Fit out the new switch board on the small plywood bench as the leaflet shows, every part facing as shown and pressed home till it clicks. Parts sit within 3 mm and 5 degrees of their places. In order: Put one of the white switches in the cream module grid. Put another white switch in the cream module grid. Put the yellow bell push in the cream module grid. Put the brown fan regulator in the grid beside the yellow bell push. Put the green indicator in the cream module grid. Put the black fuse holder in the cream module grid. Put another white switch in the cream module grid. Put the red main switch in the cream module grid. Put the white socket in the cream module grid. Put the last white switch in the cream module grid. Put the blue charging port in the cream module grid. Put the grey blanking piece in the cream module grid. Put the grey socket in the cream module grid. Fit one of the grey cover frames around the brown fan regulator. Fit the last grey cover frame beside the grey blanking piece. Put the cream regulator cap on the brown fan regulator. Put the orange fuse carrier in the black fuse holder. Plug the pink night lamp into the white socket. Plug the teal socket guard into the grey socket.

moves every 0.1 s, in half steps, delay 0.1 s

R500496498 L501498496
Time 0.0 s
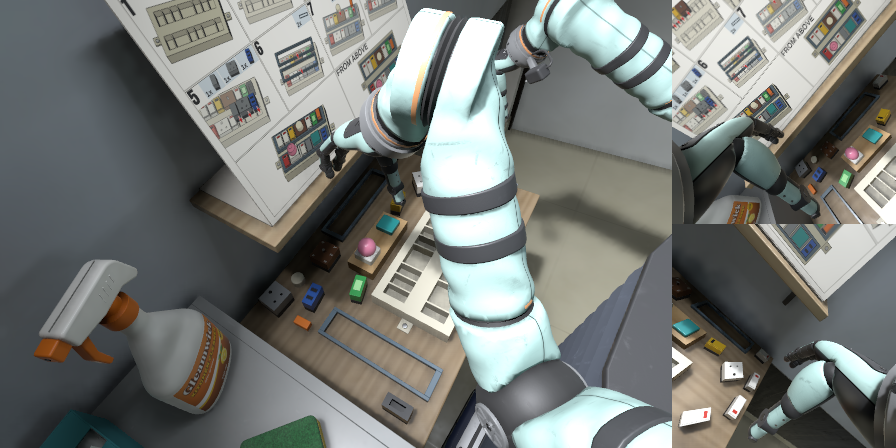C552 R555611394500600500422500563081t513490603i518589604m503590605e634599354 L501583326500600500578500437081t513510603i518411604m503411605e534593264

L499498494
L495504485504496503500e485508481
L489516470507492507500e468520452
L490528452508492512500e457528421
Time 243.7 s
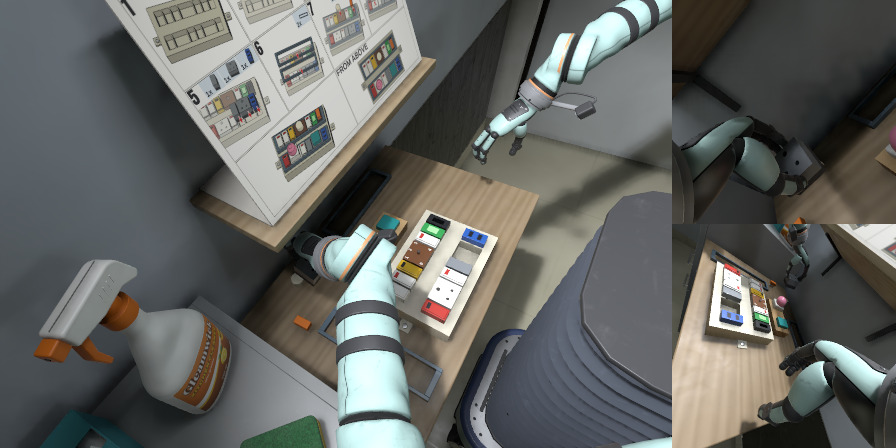C552 R568639389500600500402500481051t513507604i518571605m504571605e657575421 L476638333483598514578522441040t513487604i517435605m503435605e507590238

L607498517491498482500
L609498517491498484500e510522536
L609498517493498484500e511524541
L608498519495498485500
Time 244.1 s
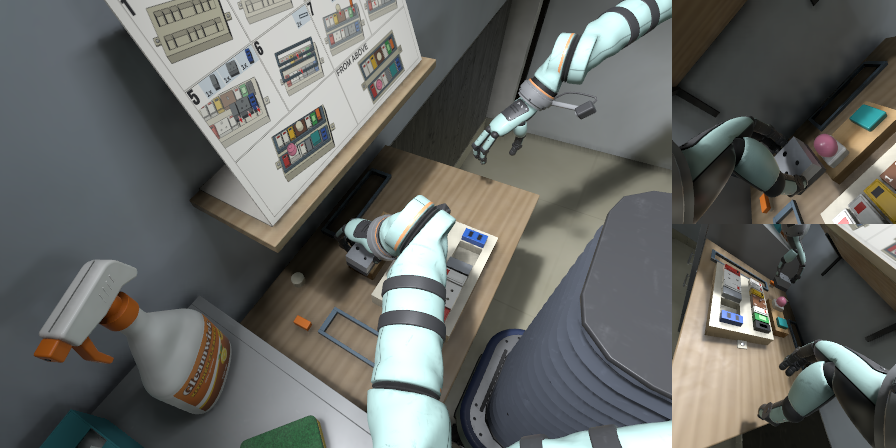C552 R568638389500600500402500481051t513507604i518571605m504571605e657575421 L500638336495600508581509441040t513487604i517435605m503435605e509595244

L609498517494498487500
L607496517495500491500
R500496498 L607498517497500493500
L607498515499498494500
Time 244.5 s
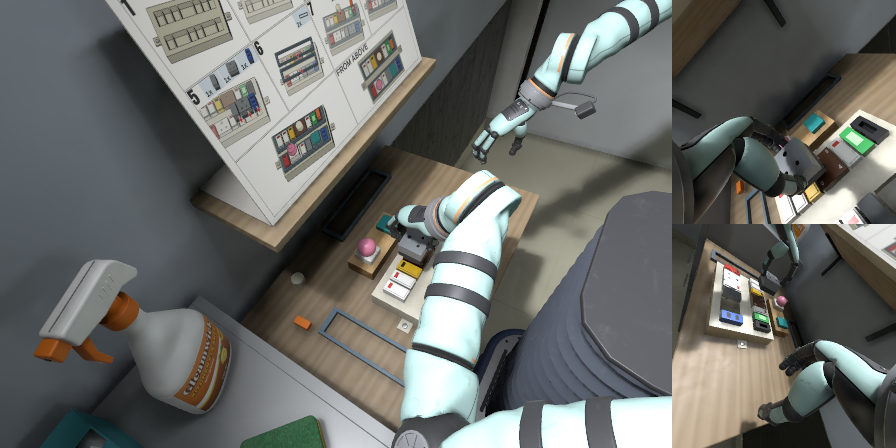C552 R568638389500600500402500481051t513507604i518571605m504571605e657575421 L523638341503600505582501442040t513487604i517435605m503435605e514603253

L597498513501498496500e545538546
L583504511501498496500t500478496i500513498e540530539
L557516508497498493500
L532528504495500491500
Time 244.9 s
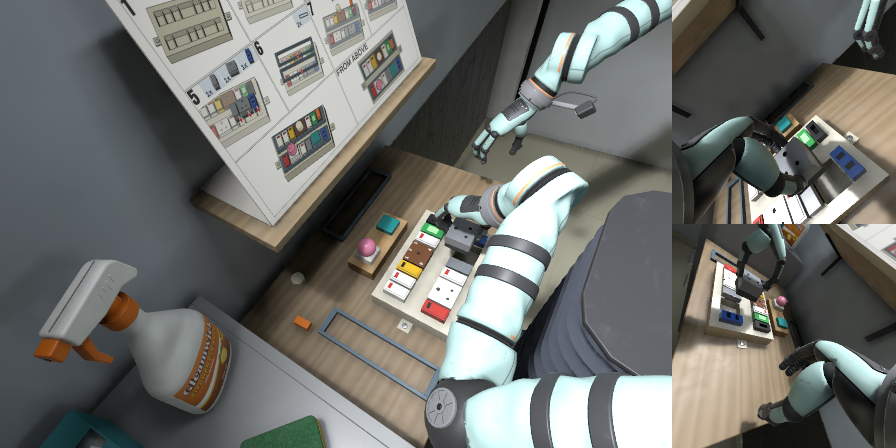C552 R568638389500600500402500481051t513507604i518571605m504571605e657575421 L543639344507600505583497444040t512487604i517435605m503435605e524611263

L514524500495500491500
L504514499497500493500
L500510498
L501508496
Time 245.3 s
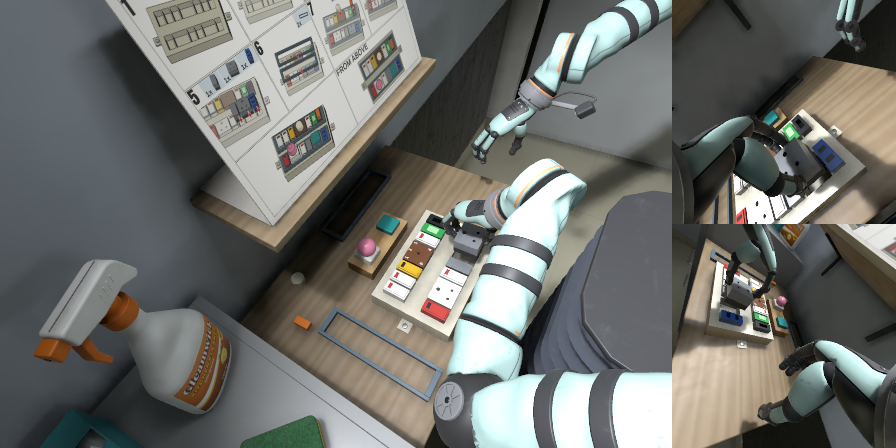C552 R568638389500600500402500481051t513507604i518571605m504571605e656575421 L546644345512599502582491444039t512487605i517436605m503435605e527613265

L501504496
hold
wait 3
L500498498
L500502498t502478495
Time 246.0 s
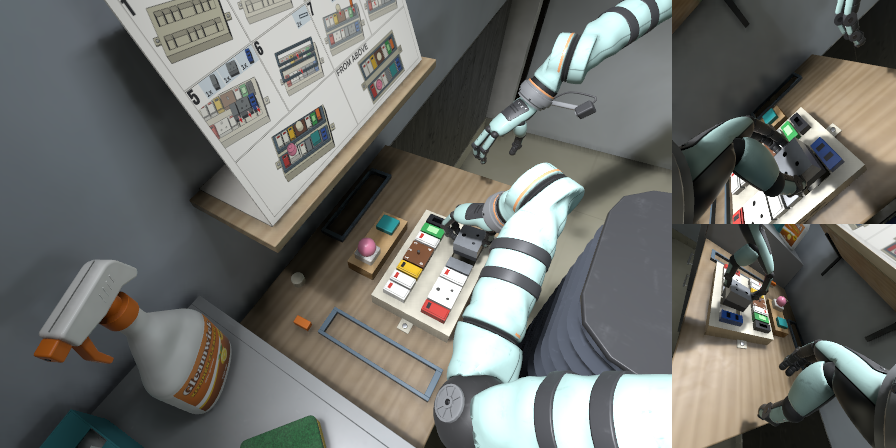C552 R568638389500600500402500481051t513507604i518571605m504571605e657575421 L546646344512599502582491444039t512487605i517436605m503435605e526614264

L500506498
L498508498502498498500
L498508498
L500506498
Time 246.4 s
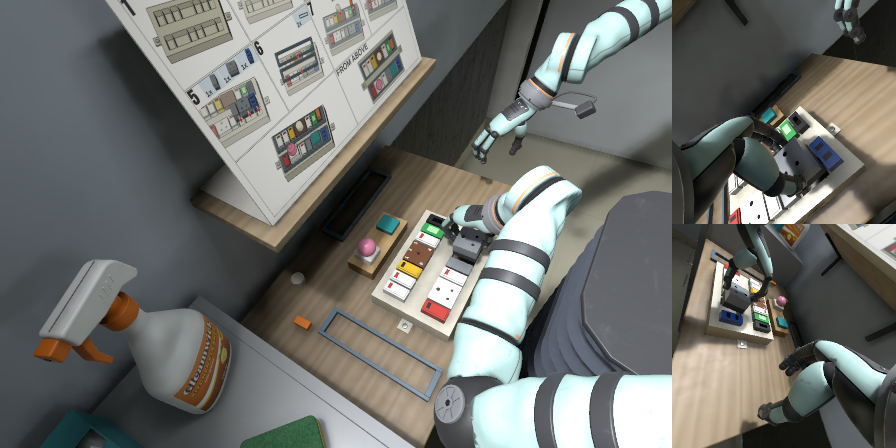C552 R568638389500600500402500481051t513507604i518571605m504571605e657575421 L546647345512599503583491444039t512487605i517435605m503435605e527614264

L500506498
L502508498
L501508496
L501506496
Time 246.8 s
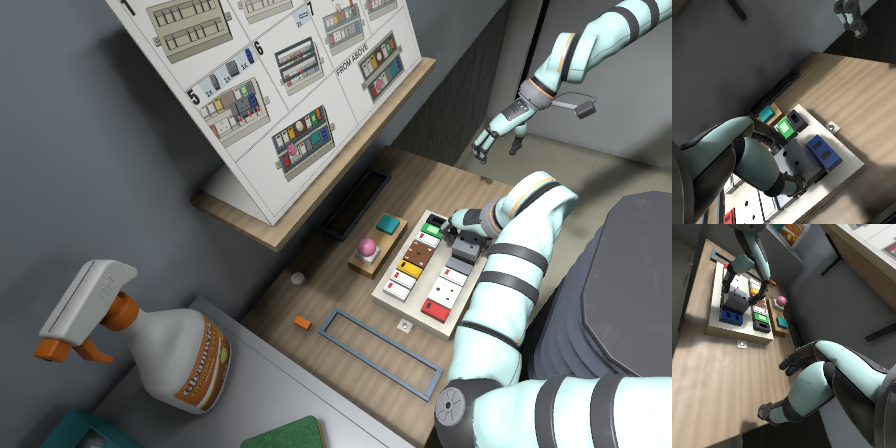C552 R568638389500600500402500481051t513507604i518571605m504571605e657575421 L546650345513599503583491445039t512487604i517435605m503435605e527614263

L498504498
L492502497
L492500497499500504500
L500500498498500512500
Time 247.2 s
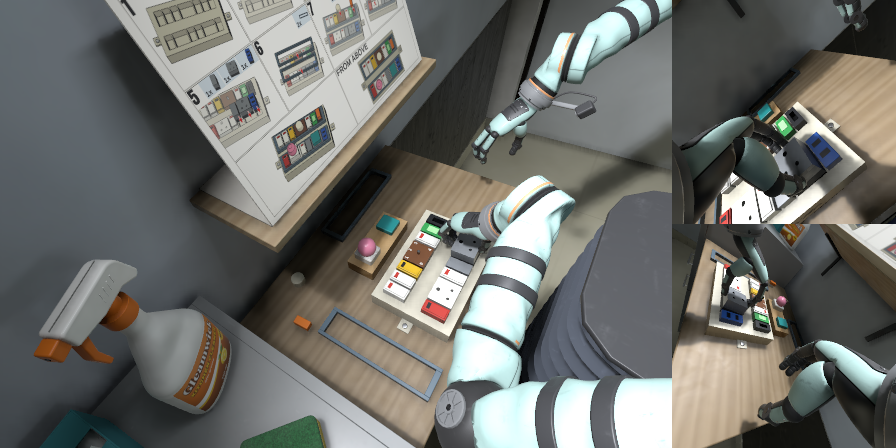C552 R568638389500600500402500481051t513507604i518571605m504571605e657575421 L545651344513599503583491445039t512487604i517435605m503435605e526614262

L506504499499498520500
L508506499499498516500e511506516
L506506499498500510500m500507499
L504502501
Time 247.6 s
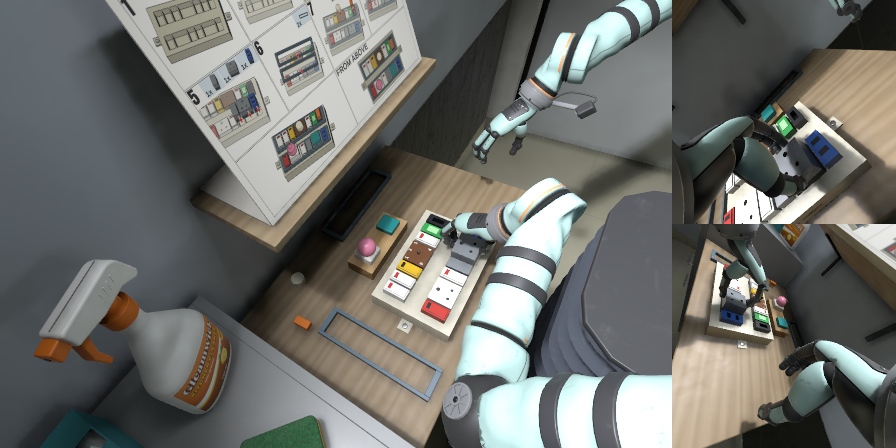C552 R568638389500600500402500481051t513507604i518571605m504571605e656575421 L546652344502600502584499445039t512488604i517436605m503435605e529615265

L502500498500500502500
hold
L500498498
Lt503473493i500515496m501509497
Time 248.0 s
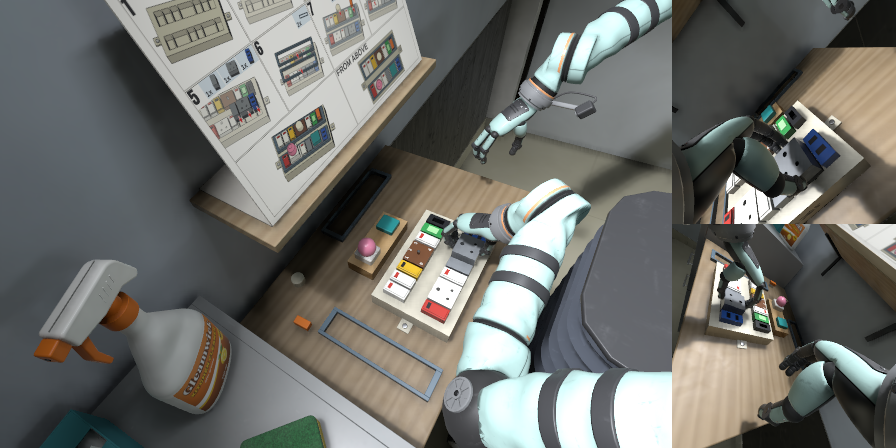C552 R568638389500600500402500481051t513507604i518571605m504571605e656575421 L546653345500600501584501445040t512488604i517436605m503435606e529616266

L500504498t505460486i500524493m501514496
L500508498t506457482i499527491m501515495
L500510498t506455481i499528491m500516495
L498512498
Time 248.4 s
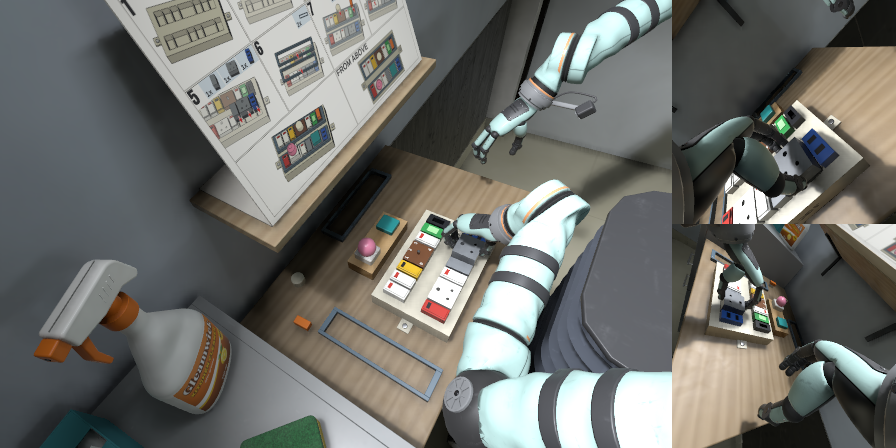C552 R568638389500600500402500481051t513507604i518571605m504571605e656575421 L546654345500600501584501445038t512487604i518436605m504436605e529616266

L498510498
L500512498
L498516498
L498518498
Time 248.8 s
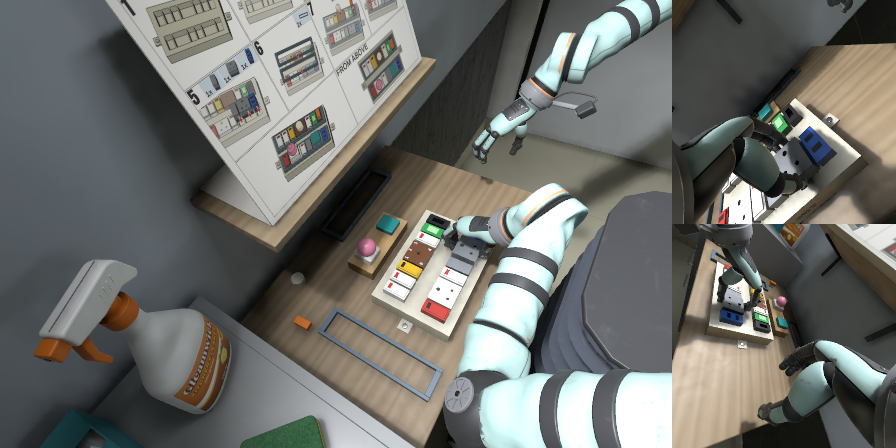C552 R568638389500600500402500481051t513507604i518571605m504571605e656575421 L546655345500600501584501445038t512487605i519436605m503436605e529616265

L498522498
L498522498
L500514498
hold
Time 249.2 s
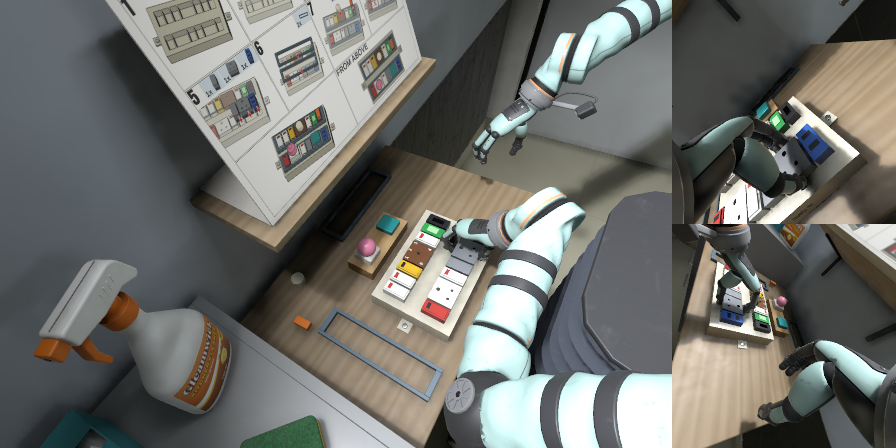C552 R568638389500600500402500481051t513507604i518571605m504571605e656575421 L546657345500600501584501445038t512487604i519436605m503436605e529616265

L500510498
L500504498
L500500498
L500496498
hold
